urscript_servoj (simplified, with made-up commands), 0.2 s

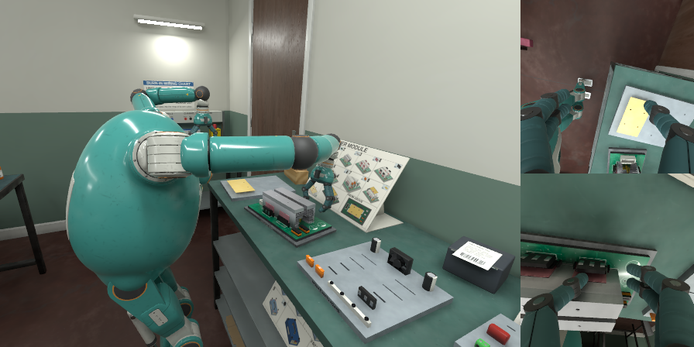R joints 97 37 -78 58 -81 100 -69, 546 -153 75, -26 -9 -96, 34 -94 0, 54, tips 0 -36 146, 12 35 146, -12 35 147. L joints 109 123 -81 132 -66 94 42, 267 403 219, -1 0 -100, 99 15 -1, 105, tips 0 62 145, 12 -61 147, -12 -61 147. Torso joints 464. Base. Camera -19 -864 482, 41 86 -31, 91 -42 2
right: servoj([1.7007, 0.6528, -1.3669, 1.0102, -1.4078, 1.7435, -1.2088])
right: rq_move(145)
right: set_thumb([0.000, -0.036, 0.146])
right: set_index([0.012, 0.035, 0.146])
right: set_middle([-0.012, 0.035, 0.147])
left: servoj([1.9054, 2.1472, -1.4061, 2.3107, -1.1496, 1.6479, 0.7372])
left: rq_move(42)
left: set_thumb([0.000, 0.062, 0.145])
left: set_index([0.012, -0.061, 0.147])
left: set_middle([-0.012, -0.061, 0.147])
set_torso([0.464])
set_base([0.000, 0.000, 0.0000])

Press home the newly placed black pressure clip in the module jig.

right: servoj([1.6962, 0.6651, -1.3796, 1.0085, -1.4247, 1.7454, -1.2314])
right: rq_move(146)
right: set_thumb([0.000, -0.036, 0.145])
right: set_middle([-0.012, 0.036, 0.147])
left: rq_move(41)
left: set_thumb([0.000, 0.061, 0.145])
